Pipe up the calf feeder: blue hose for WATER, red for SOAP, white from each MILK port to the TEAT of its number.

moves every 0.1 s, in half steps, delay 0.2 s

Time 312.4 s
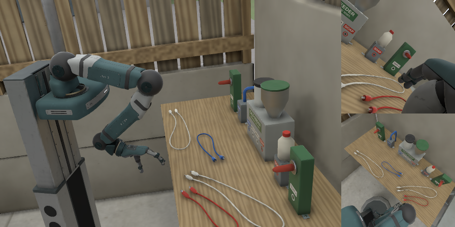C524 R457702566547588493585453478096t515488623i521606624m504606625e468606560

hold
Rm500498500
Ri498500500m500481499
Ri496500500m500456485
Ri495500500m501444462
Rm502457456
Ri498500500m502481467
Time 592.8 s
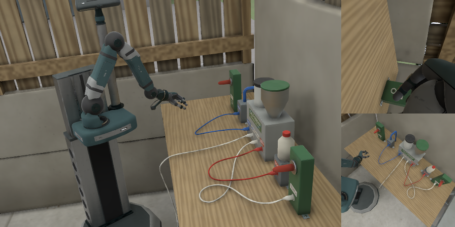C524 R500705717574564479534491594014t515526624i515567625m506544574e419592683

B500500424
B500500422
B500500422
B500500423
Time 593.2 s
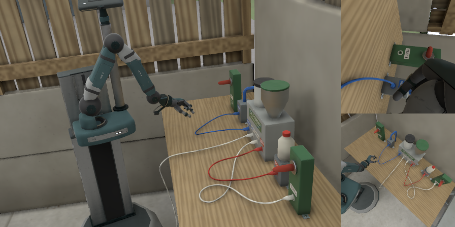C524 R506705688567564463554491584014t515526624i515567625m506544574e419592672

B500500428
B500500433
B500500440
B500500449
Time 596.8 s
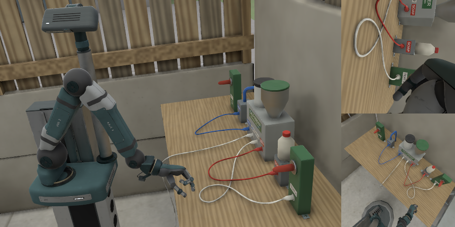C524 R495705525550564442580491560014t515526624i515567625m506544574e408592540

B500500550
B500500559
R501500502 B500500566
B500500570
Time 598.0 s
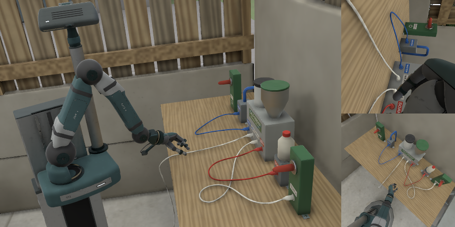C524 R492705605574564481532491594014t515526624i515567625m506544574e412592568

B500500551
B500500542
B500500532
R499500498 B500500520
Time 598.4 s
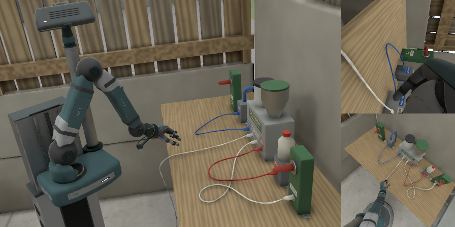C524 R484705624576564493516491598014t515526624i515567625m506544574e410592575

R501500497 B500500509
hold
hold
B500500500
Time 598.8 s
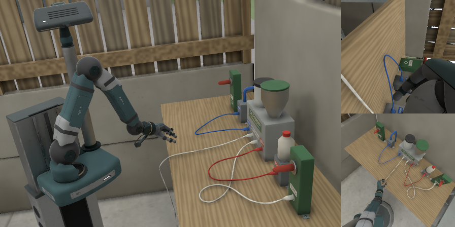C524 R481705628577564496513491599014t515526624i515567625m506544574e410592577

hold
R496500502t500499500i500501500
R476510510496494500500
R451520522491486500500t500498500i500502500
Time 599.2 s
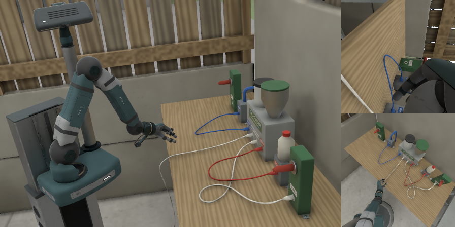C524 R480706629577564496512491599015t515526624i515567625m506544574e410592577

R437526526489482501500t500499500i500501500
R436532525491482500500
R451540518494486501500
R472544511496492502500
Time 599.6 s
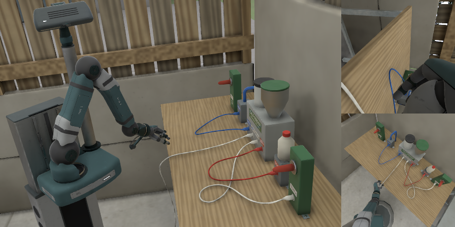C524 R468712634577564501499498600016t515525624i515569625m506544574e408593581

R487530506498496501500
R496512502
hold
hold
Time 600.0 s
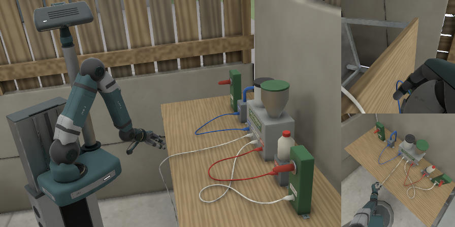C524 R466717635576564502497500600016t515525624i515569625m506544574e411596586

hold
hold
hold
R512516501500502500500
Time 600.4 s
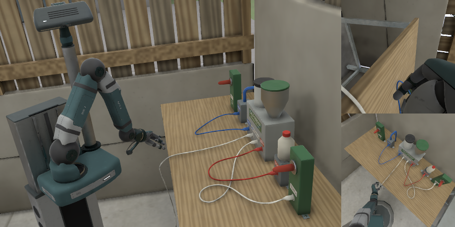C524 R465717635576564502497500600016t515525624i515569625m506544574e411596586

R525532501500504500500
R532542502500504500500
R531544500500504500500
R522542500500504500500
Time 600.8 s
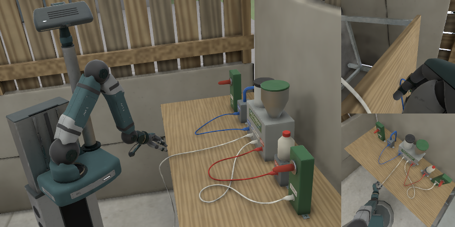C524 R470723635576565501499500600016t515525624i515569625m506544574e416601589

R513538500
R504532500
R500524500
R499512498
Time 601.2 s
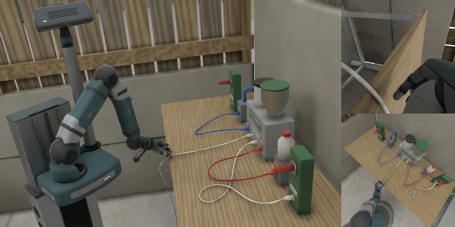C524 R473731635576565499501500600016t515525624i515569625m506544574e422608594

hold
R500500500
Rt500505500i500495500
hold
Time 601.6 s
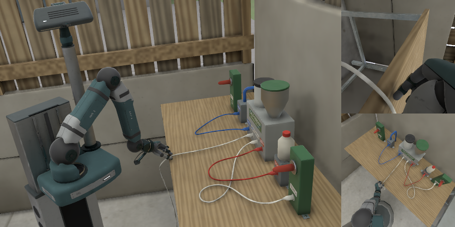C524 R473733635576564499501500600016t515525624i515569625m506544574e423610595

Rt500505500
Rt500504500i500495500
Rt500504500i500495500
Rt500504500i500495500
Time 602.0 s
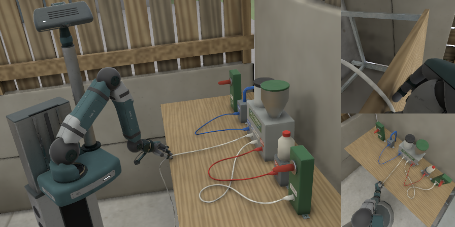C524 R473733635576564499501500600007t515531624i515562625m506544574e423610595

Rt500504500i501495500
Rt500504500i501495500
Rt500505500i501495500
Rt500505500i500495500
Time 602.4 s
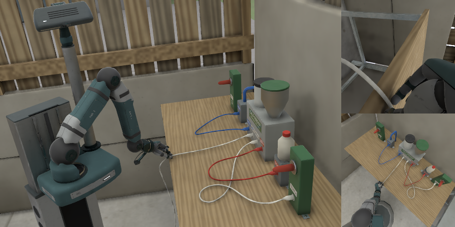C524 R473733635576564499501500600001t515535624i516557626m506544574e423610595

Rt500505500i500495500
Rt500506500i501494499
Rt500508499i501493498
Ri501496499
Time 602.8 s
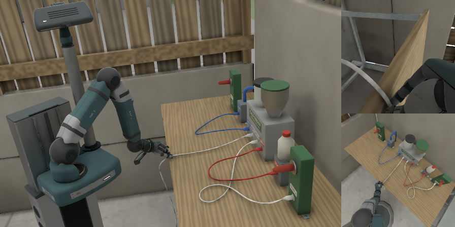C524 R473733635576564499501500600000t515537626i516555626m506544574e423610595

Rt501515495i502485495m500500498
Rt503525489i505474489m500500497
Rt504533484i507467483m500500497
Rm500500497
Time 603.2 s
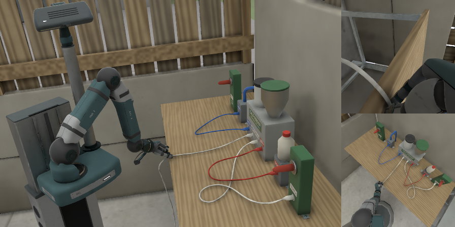C524 R473733635576564499501500600000t515537626i516554626m506544573e423610595

Rm500500497
Rm500500497
Rm500500497
Rm500500497
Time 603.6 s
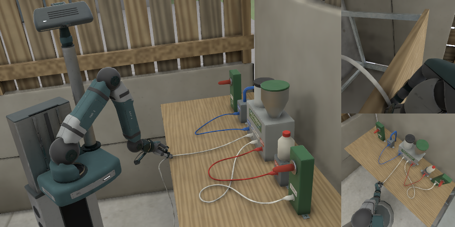C524 R473733635576564499501500600000t515538626i516554626m506544569e423610595

Rm500500497
Rm500500497
Rm500500497
hold
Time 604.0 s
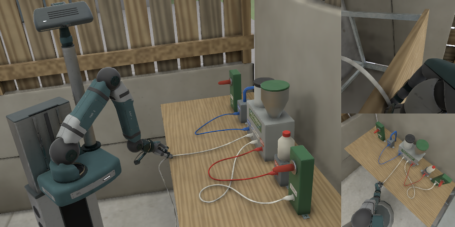C524 R473733635576564499501500600000t515538626i516554626m506544565e423610595

Rm500501498
hold
hold
hold
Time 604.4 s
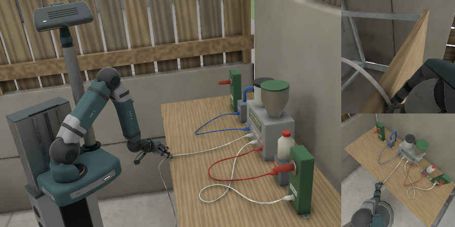C524 R473733635576564499501500600000t515538626i516554626m506545563e423610595

hold
hold
hold
hold
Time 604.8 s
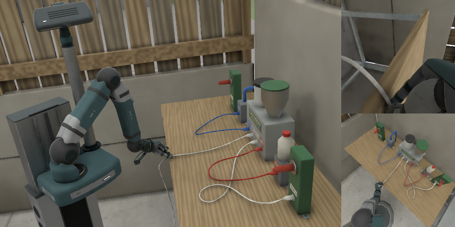C524 R473733635576564499501500600000t515538626i516554626m506545563e423610595

hold
hold
hold
hold
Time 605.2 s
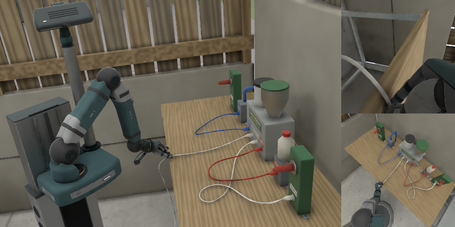C524 R473733635576564499501500600000t515538626i516554626m506545563e423610595

hold
hold
hold
hold
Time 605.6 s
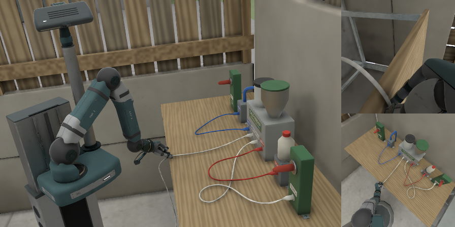C524 R473733635576564499501500600000t515538626i516554626m506545563e423610595

hold
hold
hold
hold
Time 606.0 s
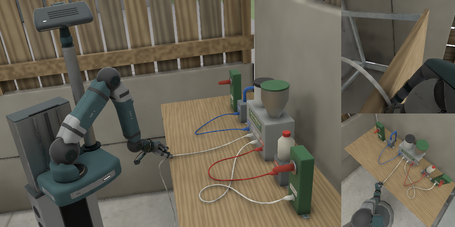C524 R473733635576564499501500600000t515538626i516554626m506545563e423610595

hold
hold
hold
hold
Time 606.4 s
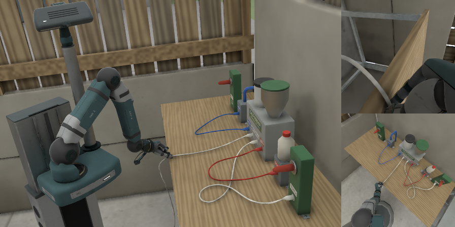C524 R473733635576564499501500600000t515538626i516554626m506545563e423610595

hold
hold
hold
hold
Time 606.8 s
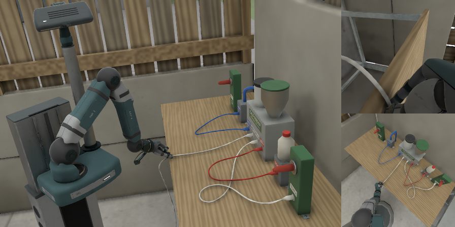C524 R473733635576564499501500600000t515538626i516554626m506545563e423610595

hold
hold
hold
hold
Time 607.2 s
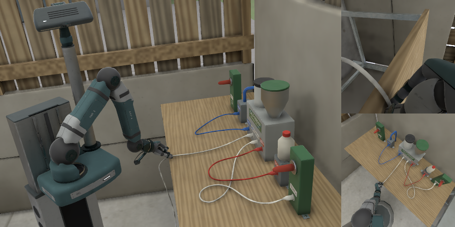C524 R473733635576564499501500600000t515538626i516554626m506545563e423610595

hold
hold
hold
hold
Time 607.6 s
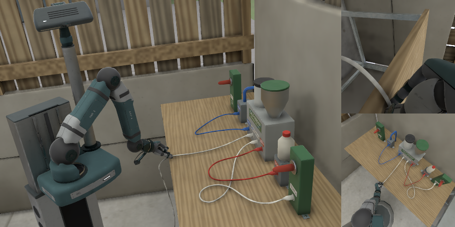C524 R473733635576564499501500600000t515538626i516554626m506545563e423610595

hold
hold
hold
hold
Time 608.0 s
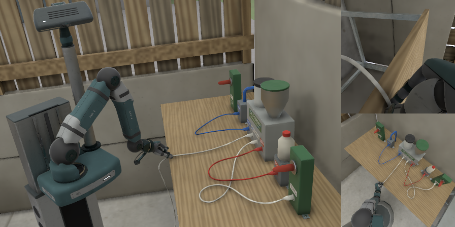C524 R473733635576564499501500600000t515538626i516554626m506545563e423610595

hold
R503478501
R507456501
R509434500500502500500
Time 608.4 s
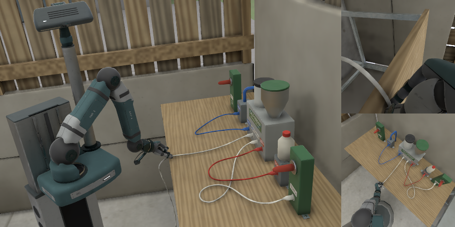C524 R474730636576564499501500600000t515538626i516554626m506545563e422608594

R512420501
R514410502500502500500
R519408502500502500500
R523408502500504500500
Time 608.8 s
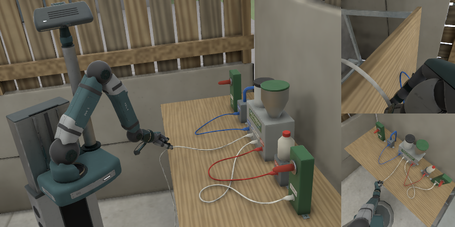C524 R477713636576564498503500600000t515538626i516554626m506545563e413597585

R528408502
R532410502500504500500
R538414501500506500500
R543416501500506500500
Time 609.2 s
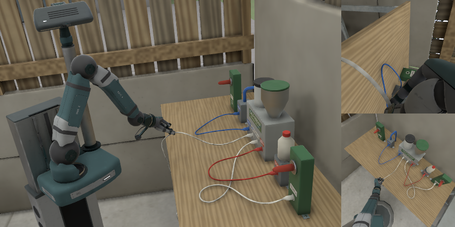C524 R482695636576564496505500600000t515538626i516554626m506545563e403588574

R547416499500506500500
R551418499499506498500
R553422499499506498500
R555424499500508500500
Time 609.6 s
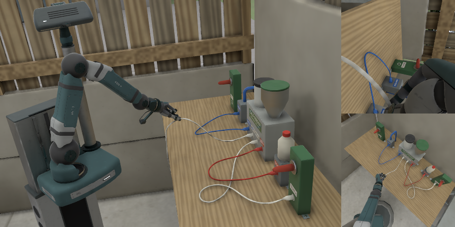C524 R492677636576564493509500600000t515538626i516554626m506545563e398585568

R561426497500508500500
R564430495501508497500
R568436493501508497500
R574442492500510500500
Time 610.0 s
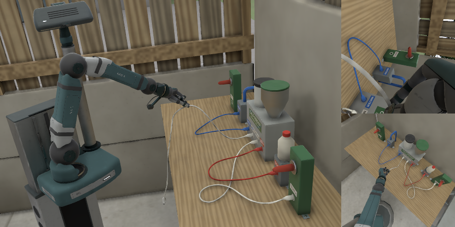C524 R504661636576564489515500599000t515538626i516554626m506545563e399585567

R580446490500510500500
R581452489500510500500
R582454486499510498500
R583460479501510497500
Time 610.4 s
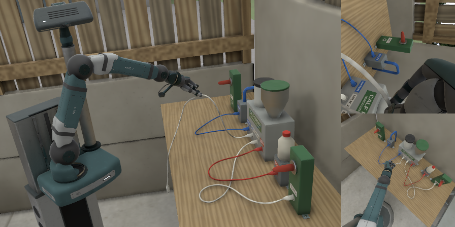C524 R521649634574565483522500598000t515538626i516554626m506545563e407588569

R582468468501512497500
R579480457499512498500
R575490445499512498500
R567504436499514498500
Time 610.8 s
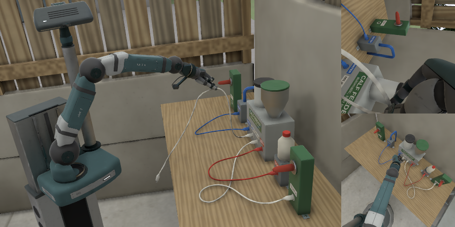C524 R539643628573565477529500596000t515538626i516554626m506545563e417593571

R556516428500514500500
R546526422502514499500
R541532420501514497500
R534540419499514498500
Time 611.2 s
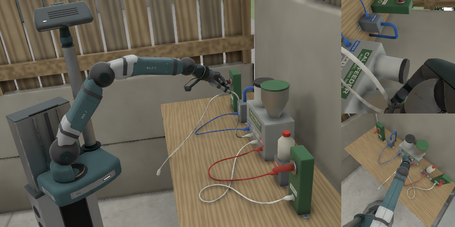C524 R551646613570565470539500592000t515538626i516554626m506545563e424597569

R530544421500512500500
R526548422500512500500
R523554424499512498500
R518562429499512498500
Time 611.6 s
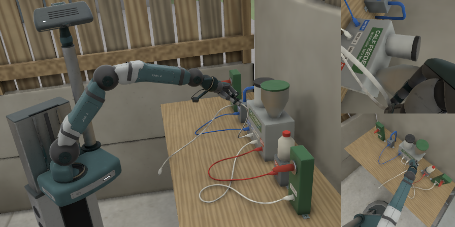C524 R558655596567565464548500588000t515538626i516554626m506545563e428599565

R514568433500510500500
R510574439498510501500
R507576443498508501500
R504578445500508500500
